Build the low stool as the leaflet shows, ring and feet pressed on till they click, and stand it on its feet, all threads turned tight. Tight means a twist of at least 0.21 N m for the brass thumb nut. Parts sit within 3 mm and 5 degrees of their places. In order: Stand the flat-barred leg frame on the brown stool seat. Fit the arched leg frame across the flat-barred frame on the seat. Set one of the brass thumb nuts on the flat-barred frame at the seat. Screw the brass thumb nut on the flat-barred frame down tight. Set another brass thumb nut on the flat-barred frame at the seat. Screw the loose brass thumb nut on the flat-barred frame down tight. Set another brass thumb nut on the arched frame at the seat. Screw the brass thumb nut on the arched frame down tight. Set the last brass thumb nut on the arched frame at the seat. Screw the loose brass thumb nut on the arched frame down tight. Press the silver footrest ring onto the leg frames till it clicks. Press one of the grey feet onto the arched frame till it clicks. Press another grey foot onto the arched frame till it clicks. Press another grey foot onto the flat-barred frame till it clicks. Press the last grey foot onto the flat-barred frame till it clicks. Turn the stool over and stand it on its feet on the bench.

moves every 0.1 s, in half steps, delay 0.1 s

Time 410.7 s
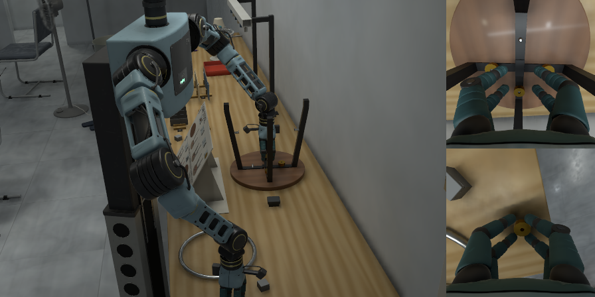C528 R496757509500600500478500403011t519486631i519513631m481514631r481487631e460640484 L532742693500600500497500600040t518528631i519472631m481472631r481528631e485632718

Rt500505500i500495500m500496500r500505500
Rt500505500i500495500m500495500r500505500
Rt500505500i500495500r500505500
Rt500504500m500495500
Rt500503499i500495498m500496499r500504498
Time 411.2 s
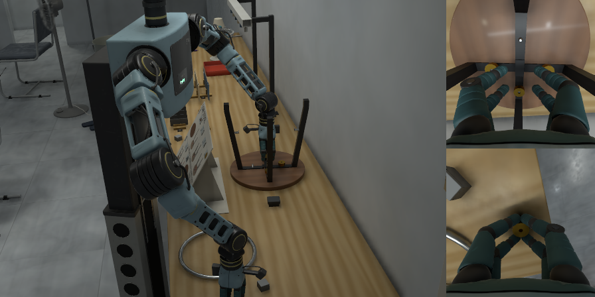C528 R496757509500600500478500402000t519493631i519508632m481508631r481493631e460640484 L532742693500600500497500600040t518528631i519472631m481472631r481528631e485632718

Rt500507497i500489495m500490496r500510495
Rt500511495i500483492m500485493r500516492
Rt500511495i500483492m500484492r500516492 L498494501
R498492501m500487493 L497464499
R498482501t499507496i500488493m500489494r500512494 L497428499
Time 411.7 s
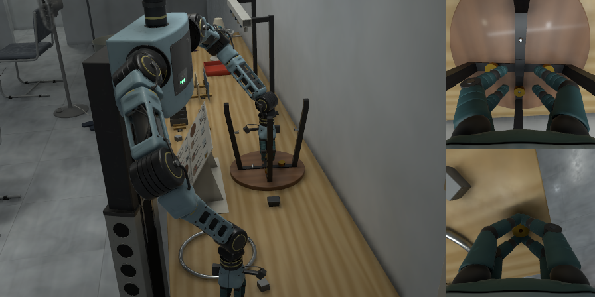C528 R496757509500600500478500402000t519497630i519503630m481504630r481497630e460640484 L532742693500600500497500600040t518528631i519472631m481472631r481528631e485631719

R500462500t499507497i500488494r500511495 L497390499
R503446501500502500500 L496364495498498501500t500503500i500497500m500497500r500503500
R523430506500506500500t499508496i500487493m500488494r500512494 L497350488495494507500
R545420516500512500500t499506497i500489494m500490495r500510495 L494346478491488513500
R564414522500516500500i500489495m500491496 L493348468484480521500
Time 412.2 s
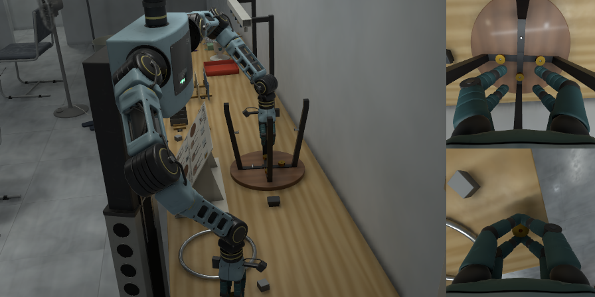C528 R497750509500600499477499403000t520497630i519503631m481504630r481498630e458635482 L532721693500600499495501600043t518530631i519470631m481470631r481530631e485614723

R567416523500516500500m500490495 L492350457478474528500
R551438517500512500500i500488494 L492350448475468535500e487440500
R528464511i500489494m500491495 L491350444474466537500e484456499
Re508494498 L490350443472464538500e485468501
R501494502 L490350443471464536500e488476499
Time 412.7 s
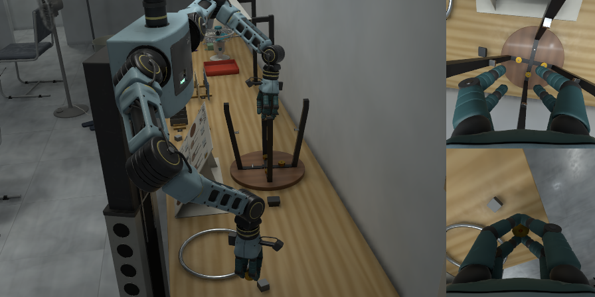C528 R508736513500600499468499405000t520497630i519503631m481504630r481498630e460632480 L531692684484598485477511597045t518531631i519469631m481469631r481531631e483597724

L490350443469464537500
L491354444469464537500
Rt499507497i500488494m500490495r500511495 L491366451473468536500
L492384457477472531500
Rr500510495 L493418472484482521500
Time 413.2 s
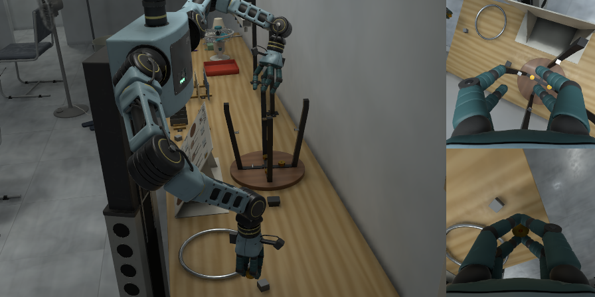C528 R509735513500600499468499405000t520497630i519503631m481504630r481498630e461631480 L529663673468587462450519585045t518531631i519469631m481469631r481531631e480592724

Rt499506497i500490495m500491496r500509495 L495454485
hold
hold
Rt499508496i500486493m500487494r500512494
Rt499506497i500489495m500490495r500509495
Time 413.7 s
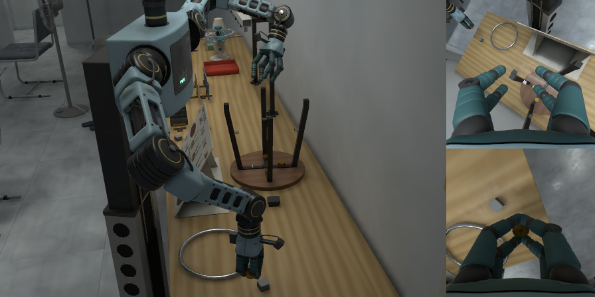C528 R509735513500600499468499405000t520497630i519503631m481504630r481498630e461631480 L528652669463581454442519579045t518531631i519469631m481469631r481531631e479591724

Rt499508496i500486493m500487493r500512493 B499502502
Rt499506497i500490495m500491496r500508496 B498509507
B495520514
B492531521
B490540528
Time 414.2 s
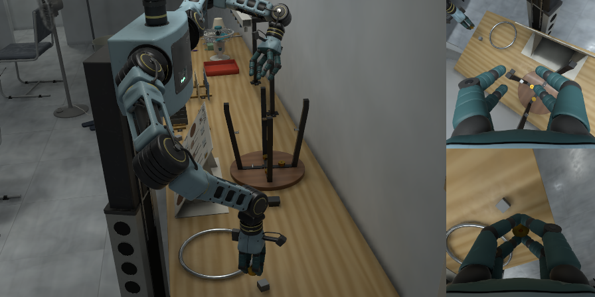C528 R510736517500600500470500405000t520497630i519503631m481504630r481498630e463631485 L526652673464581453440519578045t518531631i519469631m481469631r481531631e477591729

B488548534
B486554539
B484558541
B483560543
L495498497 B483560543
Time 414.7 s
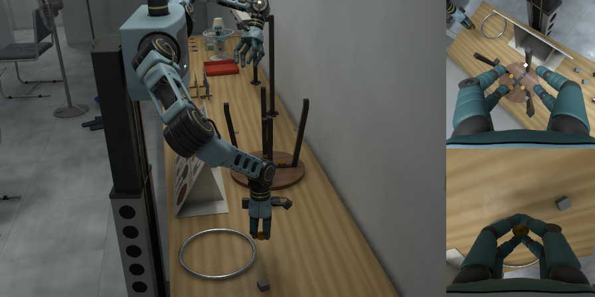C528 R519735559500600499484499401000t520497630i519503631m481504630r481498630e475631515 L513652716471580448430519569045t518531631i519469631m481469631r481531631e458591759

B484557542
B486554538
B487548534
B489541529
B492532523
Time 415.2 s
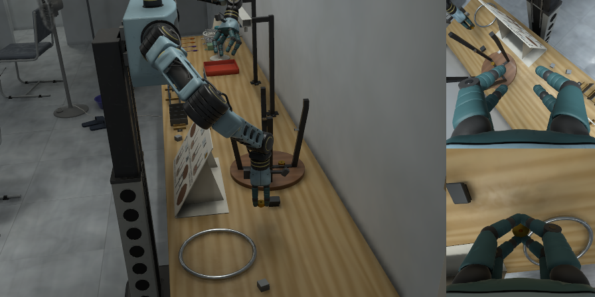C528 R520735601500600499498499400000t520497630i519503631m481504630r481498630e484631552 L492653756479580444421520558045t518531631i519469631m481469631r481531631e431591790

B495522516
B497511509
hold
hold
hold
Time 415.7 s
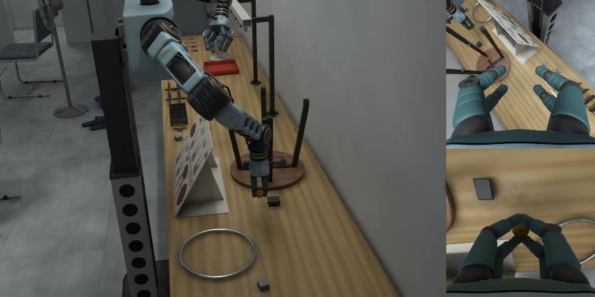C528 R520735612500600499502499400000t520497630i519503631m481504630r481498630e486631565 L485652765481580444419519555045t518531631i519469631m481469631r481531631e421591800

hold
hold
R489462509498494496500 L495532494483494496500
R484428516495486494500 L496564482467486490500
R475392531493484493500 L500594468446478488500
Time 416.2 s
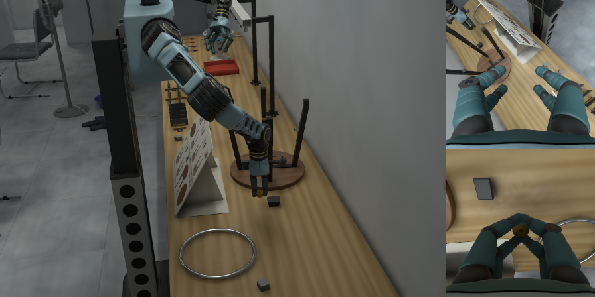C528 R520733612501600499503499400000t520497630i519503631m481504630r481498630e486630564 L486654764483578440418522553045t518531631i519469631m481469631r481531631e421591800

R471374548489484493500 L506608463436474485500
R470368570487492493500 L517610458428470488500
R470372590488498497500 L533610456427470494500
R474384612488506499500 L559606451430470504500
R478400625488512503500 L584600444437472515500
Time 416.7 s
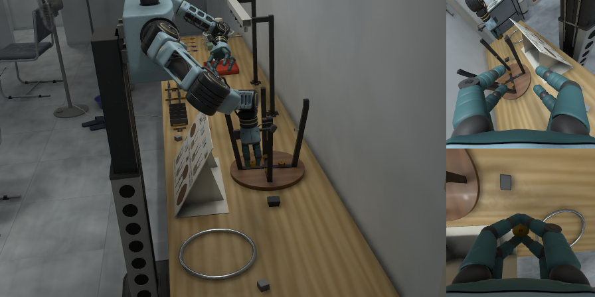C528 R514709624506600492510492401000t520497630i519503631m481504630r481498630e485625561 L489674756500544410414545522046t518531631i519469631m481469631r481531631e425604802

R485418638490518503500e596532604 L608588442453476529500
R492438646492520505500 L626574442472482539500
R501460653496520504500 L639558448493486549500
R511480656499518506500 L644546452512492555500
R522504657505514506500 L636536461522494556500
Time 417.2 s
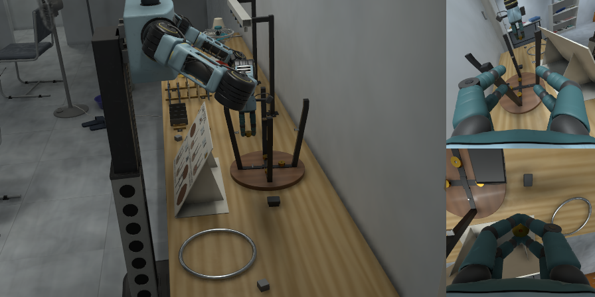C528 R513695652502599486499486401000t520497630i519503631m481504630r481498630e503631581 L512690746507521402404527499046t518531631i519469631m481469631r481531631e442635794

R531528651508508503500 L621526466526496549500
R542552642512502501500 L582514477520498536500
R551570629516496500500 L545504487
R555588611520490498500
R553602593520488496500
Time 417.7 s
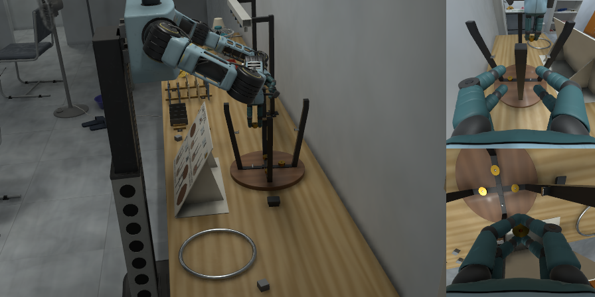C528 R521703682498600491495491401000t520497630i519503631m481504630r481498630e510637609 L531695741501533406400500499046t518531631i519469631m481469631r481531631e463641783

R537618564516488496500
R518628536
R502632514
R490632501506498495500
R487620495 L498498496
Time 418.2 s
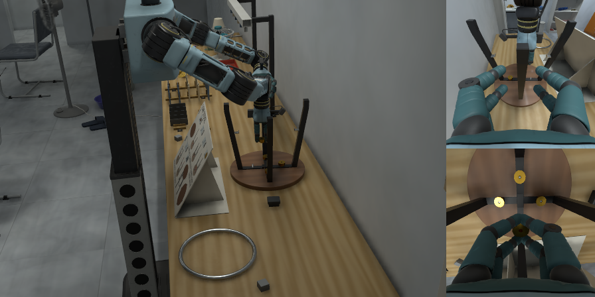C528 R526727693499600498501498400000t520497630i519503631m481504630r481498630e505645625 L532695741501534406400500499046t518531631i519469631m481469631r481531631e463641783

R485604494
R491570493
R493540493
hold
hold
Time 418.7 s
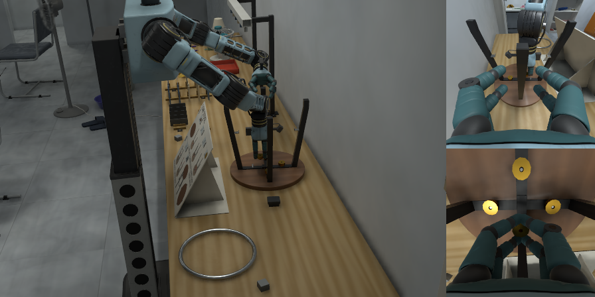C528 R524743693500600500501500400000t520497630i519503631m481504630r481498630e499651631 L531695741501534406400500499046t518531631i519469631m481469631r481531631e463641783

hold
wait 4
R500498496 L496498496
hold
hold
hold
